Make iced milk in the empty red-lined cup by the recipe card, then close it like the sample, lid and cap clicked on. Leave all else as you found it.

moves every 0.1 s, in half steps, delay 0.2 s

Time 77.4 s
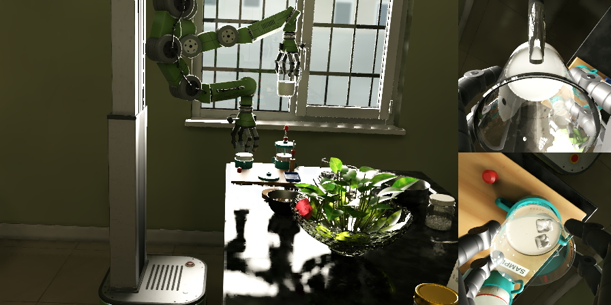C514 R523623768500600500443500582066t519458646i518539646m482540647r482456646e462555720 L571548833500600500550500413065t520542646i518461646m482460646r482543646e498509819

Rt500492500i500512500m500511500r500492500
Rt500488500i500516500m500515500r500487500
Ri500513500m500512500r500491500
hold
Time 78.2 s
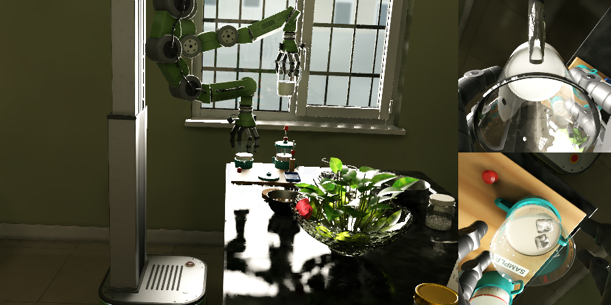C514 R523623768500600500443500582095t519444646i518555647m482555647r482444646e462555720 L571548833500600500550500413065t520542646i518461646m482460646r482543646e498509819

R497494497
R497484497
R499468494e502486500
R503454488500502500500
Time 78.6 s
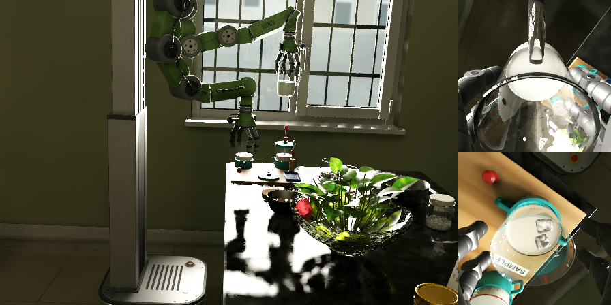C514 R523622768500600500443500582095t519444646i518555647m482555647r482444646e462555719 L571548833500600500550500413065t520542646i518461646m482460646r482543646e498509819

R510446476500506500500
R520450459500510500500
R530464443500514500500
R539480429500518500500
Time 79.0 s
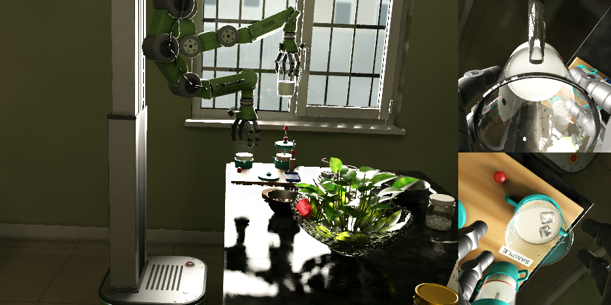C514 R524613765501600501445500583095t519444646i518555647m482555647r482444646e462553719 L571548833500600500550500413065t520542646i518461646m482460646r482543646e498509819

R541496421498520501500
R541512421498520501500
R540528425498518500500
R537544431499518498500
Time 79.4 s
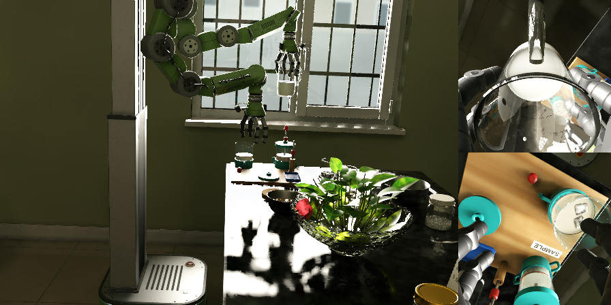C514 R532609751500600501456499590095t519444646i518555647m482555647r482444646e463551717 L571548833500600500550500413065t520542646i518461646m482460646r482543646e498509819

R533552438499516498500
R530554443499514498500
R523548454500512500500
R515532471500508500500
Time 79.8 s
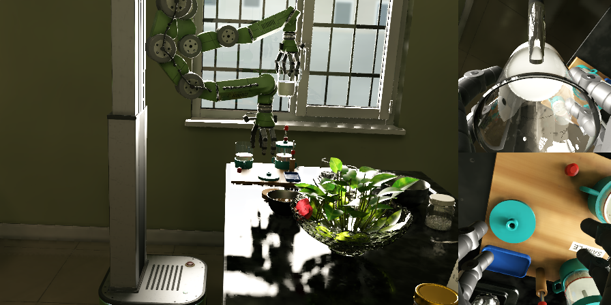C514 R542619734500600500469500595095t519444646i518555647m482555647r482444646e468554715 L571547833500600500550500413065t520542646i518461646m482460646r482543646e498509819

R508516483499504498500
R500506492
hold
hold
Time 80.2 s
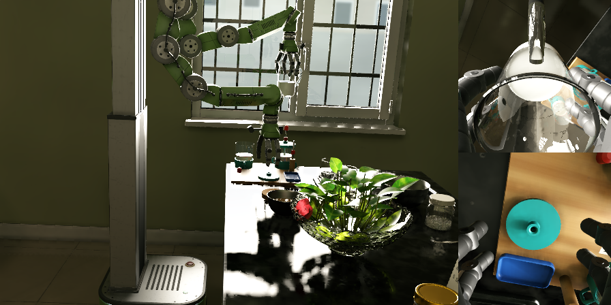C514 R545625729499600500474500597095t519444646i518555647m482555647r482444646e470554714 L571548833500600500550500413065t520542646i518461646m482460646r482543646e498509819

hold
R500504500
R502514500
R504526501
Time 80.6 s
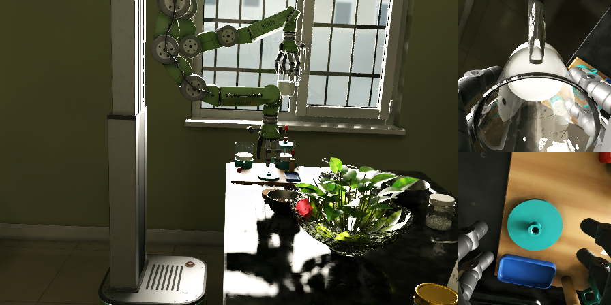C514 R545626729500600500474500597095t519444646i518555647m482555647r482444646e470554714 L571547833500600500550500413065t520542646i518461646m482460646r482543646e498509819

R504536501
R503542503
R500544502
R498536500
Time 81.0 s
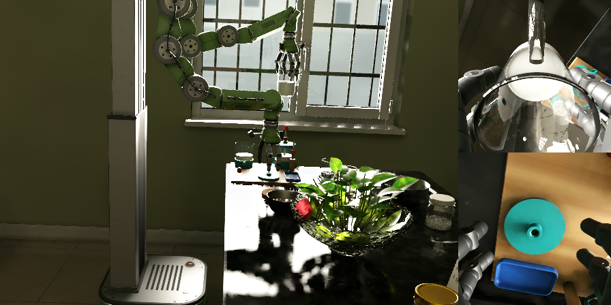C514 R547631729500600500474500597095t519444646i518555647m482555647r482444646e472555715 L571548833500600500550500413065t520542646i518461646m482460646r482543646e498509819

R499526498
R499516498
R499508498
hold
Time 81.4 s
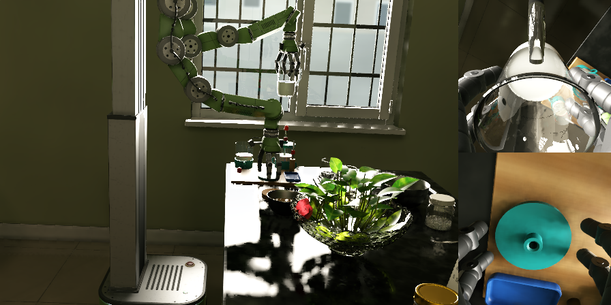C514 R547640729500600500474500597095t519444646i518555647m482555647r482444646e474556715 L571548833500600500550500413065t520542646i518461646m482460646r482543646e498509819

hold
hold
Rt500507500i500494500m500495500r500506500
Rt500513500i500489500m500489500r500512500
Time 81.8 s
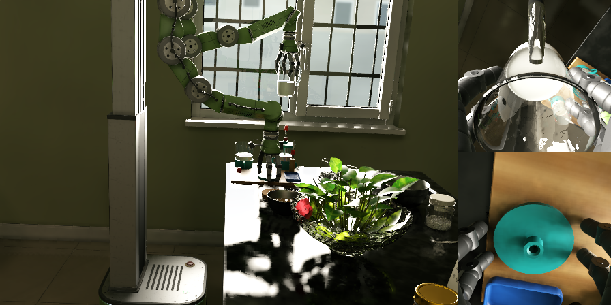C514 R547641729500600500474500597095t519444646i518555647m482555647r482444646e474556715 L571548833500600500550500413065t520542646i518461646m482460646r482543646e498509819

Ri500488500m500488500r500513500
Rt500508500i500488500m500488500r500512500
Rt499500500i500495500m500500499r500501500
Rt500501500i500487499m500487499r500514499
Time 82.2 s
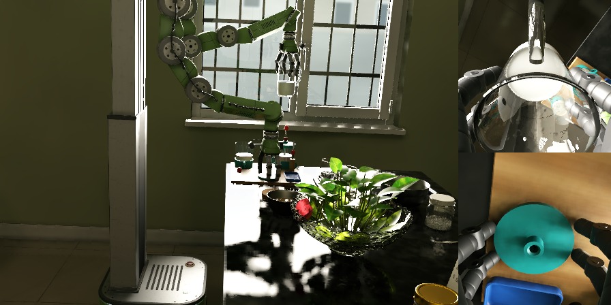C514 R547641729500600500474500597075t519455647i518546647m482547647r482454646e474556715 L571548833500600500550500413065t520542646i518461646m482460646r482543646e498509819

Rt500512499i500473496m500472496r500529496
Rt500523497i500462491m500461491r500541490
R498494500i500464492m500464492
R498486500r500541490
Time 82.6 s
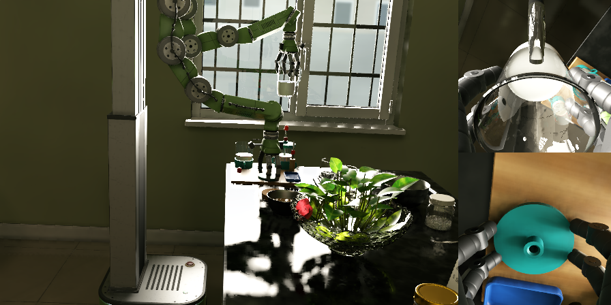C514 R547641729500600500474500597072t519455647i518543646m482543646r482454646e474556715 L571547833500600500550500413065t520542646i518461646m482460646r482543646e498509819

R493472504
R487456511500498500500
R482440523
R475430535500498500500
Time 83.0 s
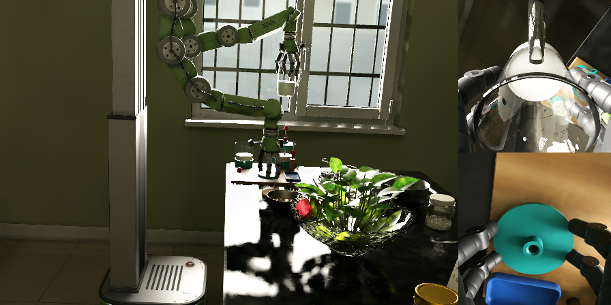C514 R547638730500600500474500597070t519455647i518542646m482542646r482455646e473556715 L571548833500600500550500413065t520542646i518461646m482460646r482543646e498509819

R472424543502496500500
R469424546
R465432552500496502500
R462448559500496502500 Li501547483m501547483r501451483
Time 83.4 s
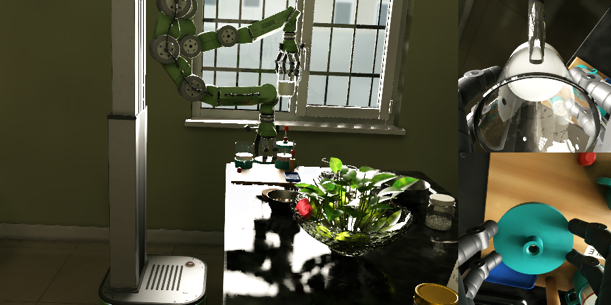C514 R542621738501600500472500596070t519455647i518542646m482542646r482455646e466554716 L571547833500600500550500413065t520542646i518461646m482460646r482543646e498508819

R455466568500496500500 Li501547483m501547483r501451483
R450484573502496500500 Li501547483m501547483r501451483
R450492573502494500500 Li501547483m501547483r501451483
R453496569 Li501547483m501547483r501451483
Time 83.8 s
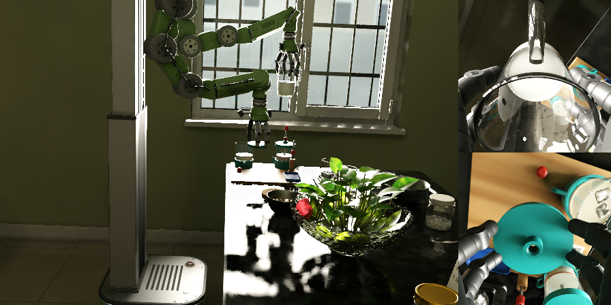C514 R534612750501600500470501595070t519455647i518542646m482542646r482455646e464553717 L571548833500600500550500413065t520542646i518461646m482460646r482543646e498508819

R463500555501496502500 Lt498468492i501547483m501547483r501451483
R475500535 Li501547483m501547483r501451483
R486498517502498500500 Li501547483m501547483r501451483
R492498506 Li501547483m501547483r501451483
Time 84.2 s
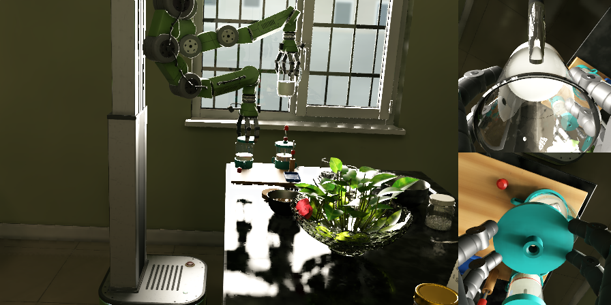C514 R525611765501600500466500594070t519456647i518542646m482542646r482455646e462553719 L571547833500600500550500413065t520542646i518461646m482460646r482543646e498508819

Li501547483m501547483r501451483
Li501547483m501547483r501451483
Li501547483m501547483r501451483
Li501547483m501547483r501451483
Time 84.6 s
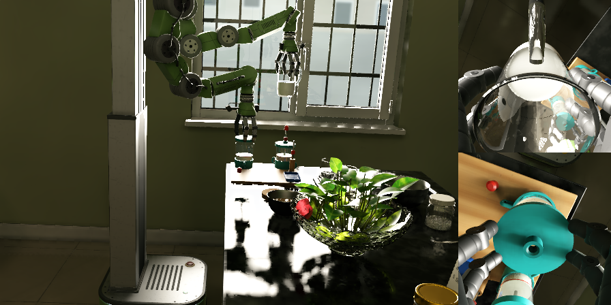C514 R523611768500600500466500594070t519456647i518542646m482542646r482455646e462553720 L571548833500600500550500413065t519542646i518461646m482460646r482543646e498509819

R499500498 Li501547483m501547483r501451483
R499504498 Li501547483m501547483r501451483
R497508497 Li501547483m501547483r501451483
R497512497 Li501547483m501547483r501451483
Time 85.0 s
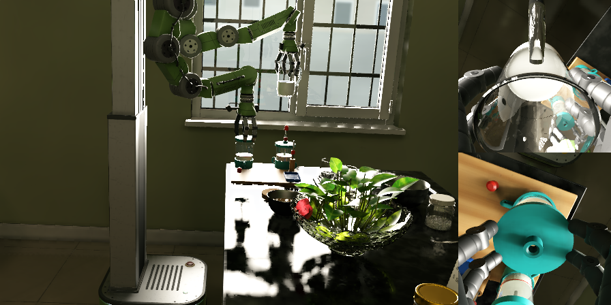C514 R523611768500600500466500594070t519456647i518542646m482542646r482455646e462553720 L571548833500600500550500413065t519542646i518461646m482460646r482543646e498509819

R497514497 Li501547483m501547483r501451483
R499514498
R499512498
R499508498
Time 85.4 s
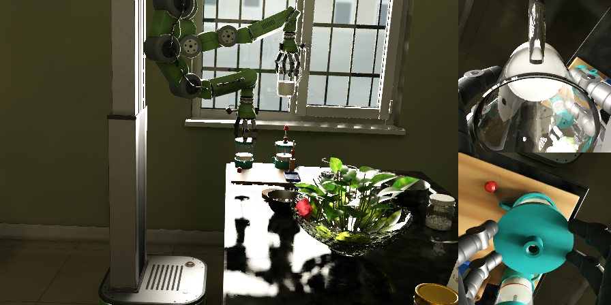C514 R523615768500600500465500594070t519456647i518542646m482542646r482455646e462554720 L571548833500600500550500413065t519542646i518461646m482460646r482543646e498509819

R497508497
hold
hold
hold
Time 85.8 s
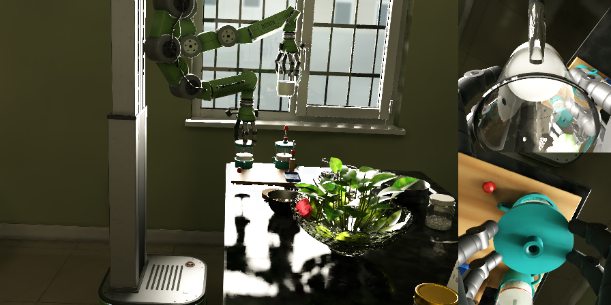C514 R523617768500600500466500594070t519456647i518542646m482542646r482455646e462555720 L571548833500600500550500413065t519542646i518461646m482460646r482543646e498509819

hold
hold
hold
hold
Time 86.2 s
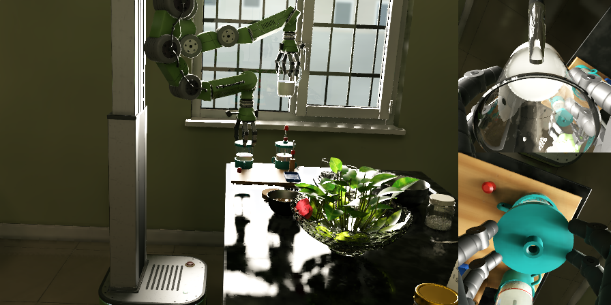C514 R523617768500600500466500594070t519456647i518542646m482542646r482455646e462555719 L571548833500600500550500413065t519542646i518461646m482460646r482543646e498509819

R499504498
R499510498
R497516497
R497522497
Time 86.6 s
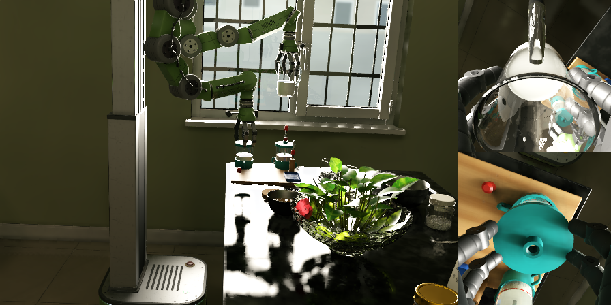C514 R523617768500600500466500594070t519456647i518542646m482542646r482455646e462555720 L571548833500600500550500413065t519542646i518461646m482460646r482543646e498509819

R497524495
R497528495t499521497i500463491m500464491r500540491
R497530495
R495530495
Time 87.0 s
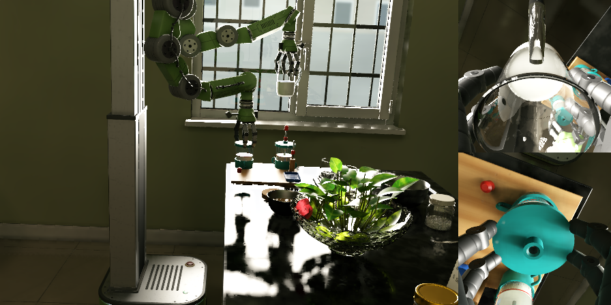C514 R524618768501600501466500594070t519456646i518542646m482542646r482455646e462555720 L570547833500600500550500413065t519542646i518461646m482460646r482543646e499509819

hold
hold
R496520493
R496510493
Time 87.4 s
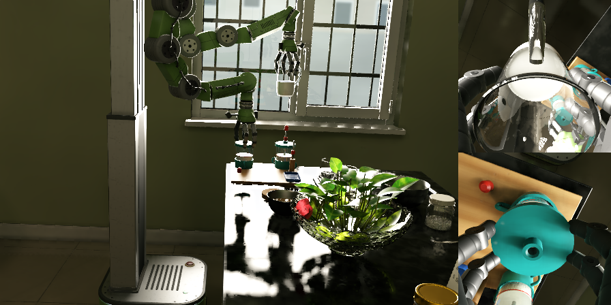C514 R524618768501600501466500594070t519455646i518541646m482541646r482454646e463555720 L570547833500600500550500413065t519542646i518461646m482460646r482543646e499509819

R497504493
R497496495
R495496495
hold
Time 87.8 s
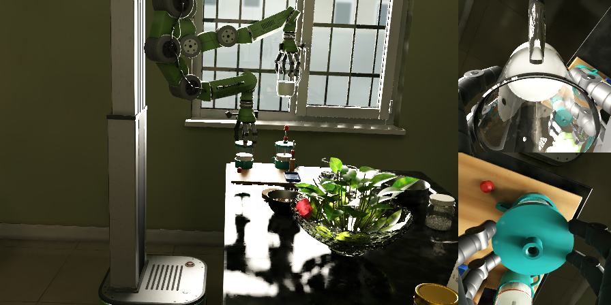C514 R524618768500600500466500594070t519455646i518541646m482542646r482454646e462555720 L571548834500600500550500413065t519542646i518461646m482460646r482543646e499509819

hold
hold
hold
hold
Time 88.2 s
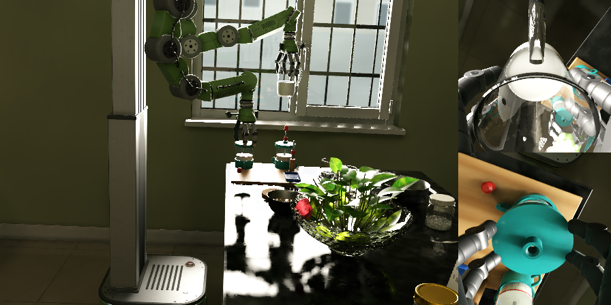C514 R523617767500600500466500594070t519455646i518541646m482542646r482454646e462555719 L571547833500600500550500413065t519542646i518461646m482460646r482543646e498508819

Rt500511500i500481498m500482498r500521498
Rt500501500i500499500m500500501r500500501
Rt500499500i500501500m500501500r500499500
Rt500499500i500501500m500501500r500499500
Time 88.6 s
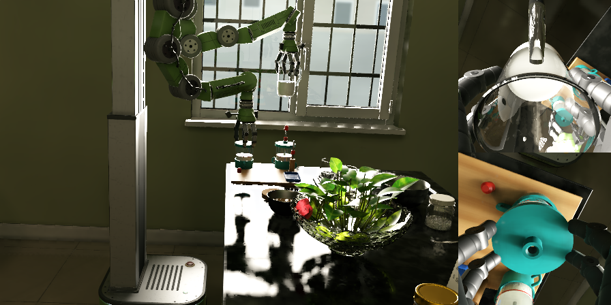C514 R523617767500600500466500594071t519455646i518541646m482542646r482454646e462555719 L571547833500600500550500413065t519542646i518461646m482460646r482543646e498508819

Rt500498500i500501500m500501500r500499500
Rt500498500i500502500m500502500r500498500
Rt499493500i500510500m500509500r500493500
Rt499494500m500509500
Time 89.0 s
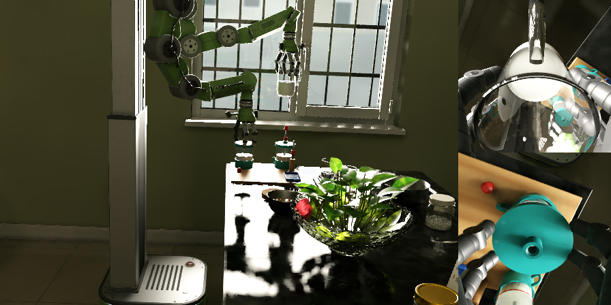C514 R523617767500600500466500594075t519452647i518544646m482544646r482452646e462555719 L571547833500600500550500413065t519542646i518461646m482460646r482543646e498508819

Rt499497500i500507500m500506500r500497500
Ri500502500r500501500
R499494498t500501500
R499486498
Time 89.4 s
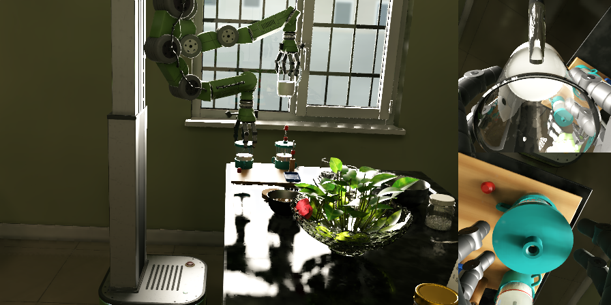C514 R523617767500600500466500594090t519446647i518552647m482552646r482446647e462555719 L571548833500600500550500413065t519542646i518461646m482460646r482543646e498508819

R502474499500502500500
R511460496500506500500
R526446496500514500500
R543440493500520500500
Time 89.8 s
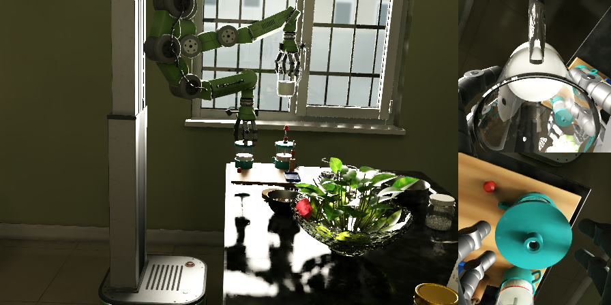C514 R524614767500600500466500594089t518447647i518553647m482552646r482447647e462554720 L571547833500600500550500413065t519542646i518461646m482460646r482543646e498508819

R558436491500524500500e546468523
R564436490500528500500
R567440487500532500500
R570446483500534500500
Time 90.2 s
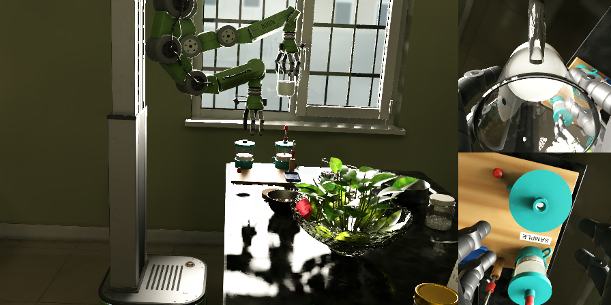C514 R533602766500600501479499598089t518447647i518553647m482552646r482447647e469550723 L571547833500600500550500413065t519542646i518461646m482460646r482543646e498509819

R573460476498536500500
R577476469498538500500
R578490463500540500500
R581496459500540498500
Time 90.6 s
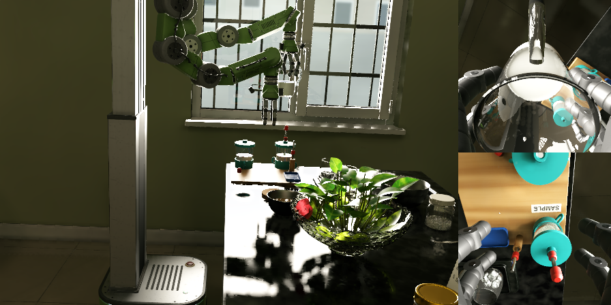C514 R551590762500600500509500600089t518447647i518553647m482552646r482447647e485542728 L571548833500600500550500413065t519542646i518461646m482460646r482543646e498509819

R575508460500538498500
R564524464500534498500
R548542470500526498500
R534556477500518498500
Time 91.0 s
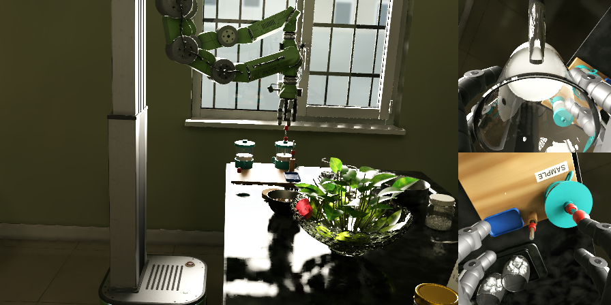C514 R569591754499600500538500593089t518447647i518553647m482552646r482447647e498539727 L571548833500600500550500413065t519542646i518461646m482460646r482543646e498509819

R520554484500512498500
R509540490501506496500
R501522494501504496500
hold
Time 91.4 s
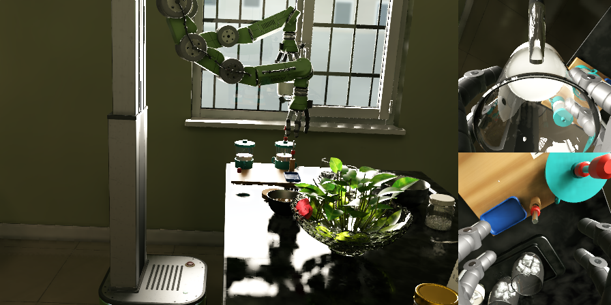C514 R576601750499600500549501587089t518447647i518553647m482552646r482447647e502539727 L571548833500600500550500413065t519542646i518461646m482460646r482543646e498509819

R497500497
hold
hold
R498504500500498500500t500505500i500494500m500494500r500506500
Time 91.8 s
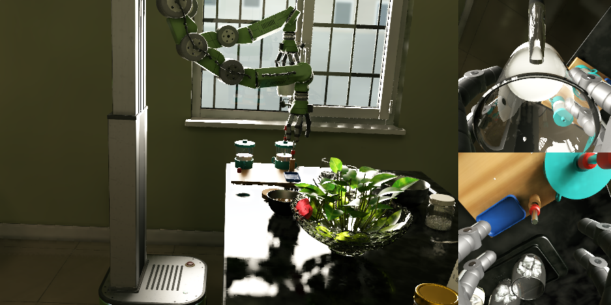C514 R577605749500600500551500586089t518447647i518553647m482552646r482447647e502540726 L571547833500600500550500413065t519542646i518461646m482460646r482543646e498508819

R498512500t500511500i500489500m500488500r500511500
R499524498t500511500i500488500m500488500r500512500
R499534498t500508500i500488500m500488500r500512500
R496542499t500505500i500488500m500488500r500512500
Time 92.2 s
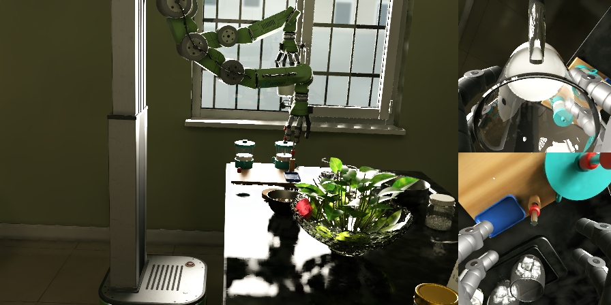C514 R577607749500600500550500587076t518454647i518546647m482545646r482454647e503540727 L571548833500600500550500413065t519542646i518461646m482460646r482543646e498508819

R497542497t500504500i500488500m500488500r500512500
R497538497t500507500i500488500m500488500r500512500
R499532498t500511500i500489500m500490500r500511500
R497522497t500512500i500495500m500495500r500505500
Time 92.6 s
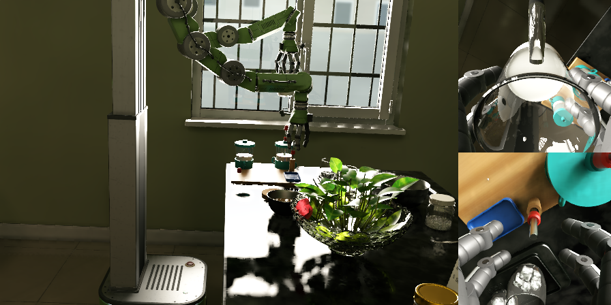C514 R577616749500600500550500587055t518462647i518532647m482532647r482468647e504540727 L571548833500600500550500413065t519542646i518461646m482460646r482543646e498509819

R496512499t500505500m500499500
Rt500506498i500488497m500488497r500511497
R497498497t500502500i500498500m500498500r500502500
Rt500505499i500494499m500495499r500506499
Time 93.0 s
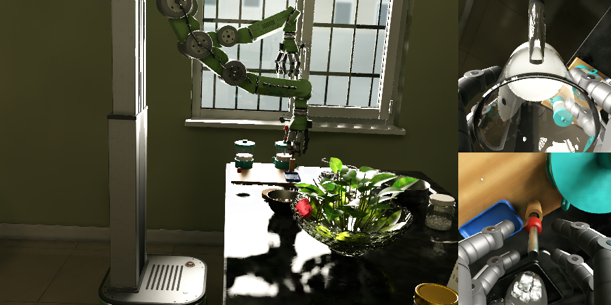C514 R577621750500600500550500587037t518473647i518525647m482525647r482475647e505540727 L571548833500600500550500413065t519542646i518461646m482460646r482543646e498509819

R497498497t500513497i500485495m500486495r500515495
Rt500503501i500500501m500500501r500500501
Rt500502502i500498502m500499502r500501502
Rt500495502i500506503m500502503r500498503
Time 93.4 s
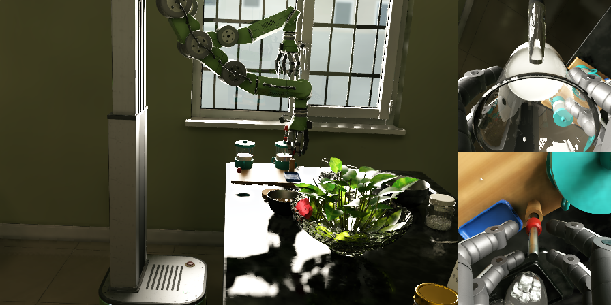C514 R577621749500600500550500587016t518482645i518513644m482514644r482487644e505540727 L571548833500600500550500413065t519542646i518461646m482460646r482543646e498509819

Rm500498501r500503501
Rm500495500r500505500
Rm500495500r500505500
Rt500501500i500498500m500497500r500502500
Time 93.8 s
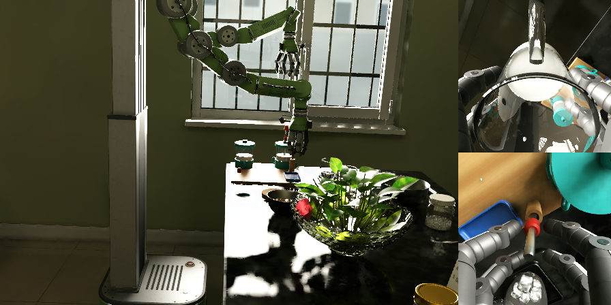C514 R577621749500600500550500587023t518478647i518517647m482515646r482485647e505540727 L571548833500600500550500413065t519542646i518461646m482460646r482543646e498508819

Rt500507498i500489497m500493497r500508497
Rt500502500i500497500m500498500r500501500
Rt500504500i500495500
Rt500503501i500502501
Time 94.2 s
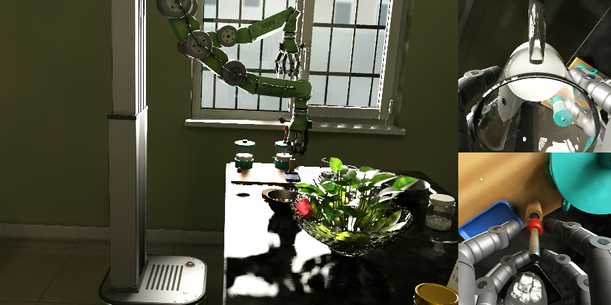C514 R577621749500600500550500587021t518479646i518516647m482511646r482490646e505540727 L571548833500600500550500413065t519542646i518461646m482460646r482543646e498509819

Rt500504500
Rt500501500i500499500r500501500
Rt500504498i500489496m500492497r500508497
Rt500508496i500481492m500485493r500515493
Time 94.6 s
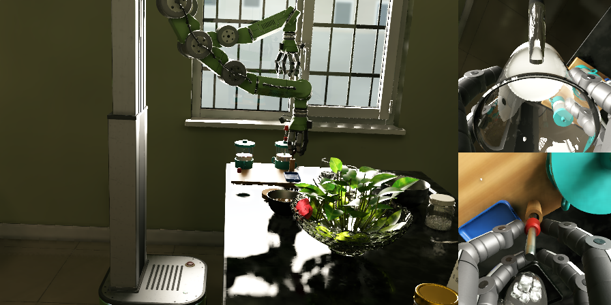C514 R577621749500600500550500587015t518484647i518514647m482510646r482490646e505540727 L571548833500600500550500413065t519542646i518461646m482460646r482543646e498508819

Rt500513494i500479490m500481490r500518490
R497496497m500484492r500516492 Lt500468492i499547483m499547483r499451483
R497488497t500513495i500482492m500484492 Li499547483m499547483r499451483
R497478497 Li499547483m499547483r499451483
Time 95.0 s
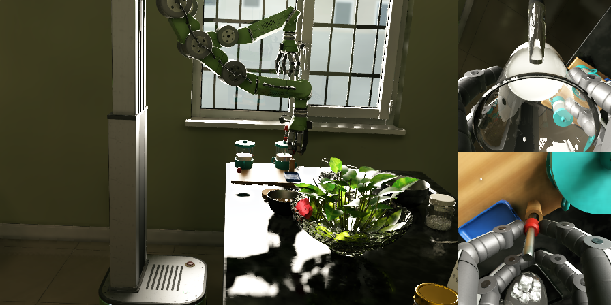C514 R577621749500600500550500587011t518484646i518511646m482506645r482495645e505540727 L571548833500600500550500413065t519542646i518461646m482460646r482543646e498509819

R497462497
R496446499
R494438499
R490434500500504502500
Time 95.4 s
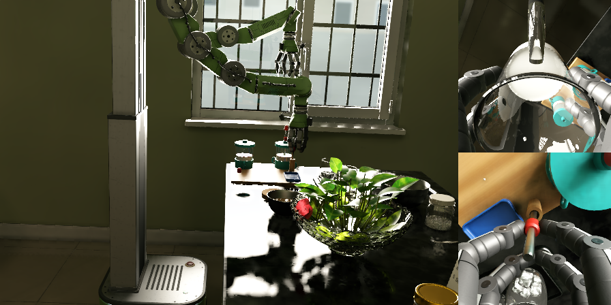C514 R577617749500600500550500587011t518484646i518511646m482505645r482495645e504541727 L571548833500600500550500413065t520542646i518461646m482460646r482543646e498508819

R479432503500510502500
R468434507500516500500
R455438508500522500500
R444442510500526502500
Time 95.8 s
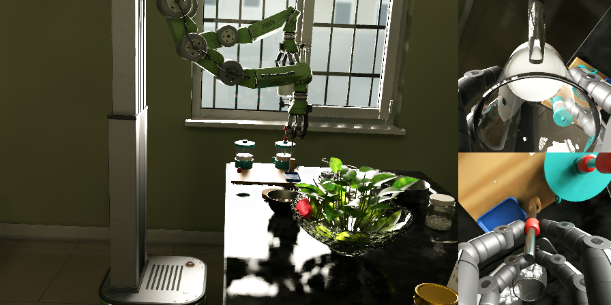C514 R575603750500600500553500585011t518485646i518511646m482505645r482495645e501540726 L571548833500600500550500413065t520542646i518461646m482460646r482543646e498508819

R438452512500530502500
R433464515500534502500
R427480516500538502500
R420492516500542502500
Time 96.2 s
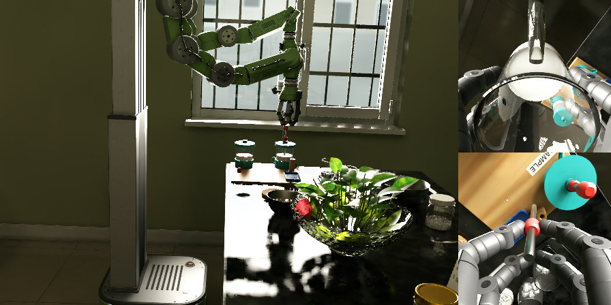C514 R563589753501600500570500571011t518485646i518511646m482505645r482495645e490543726 L571548833500600500550500413065t520542646i518461646m482460646r482543646e498508819

R418498518500542502500
R417500520500542502500
R415500519500544502500
R416500517500542502500e446506485
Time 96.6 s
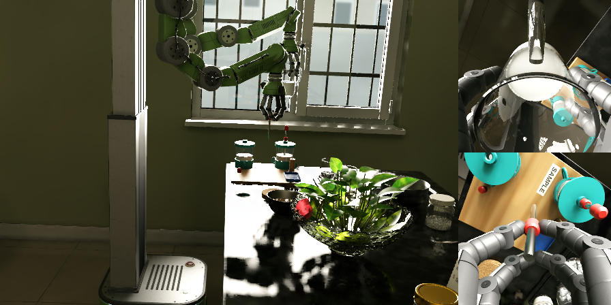C514 R546588757500600500588500547011t518485646i518511646m482505645r482495645e478548724 L571548833500600500550500413065t520542646i518461646m482460646r482543646e498508819

R422500517500538500500e450500484
R431502515502536500500e460504487
R449500509501526502500
R468500505500516502500
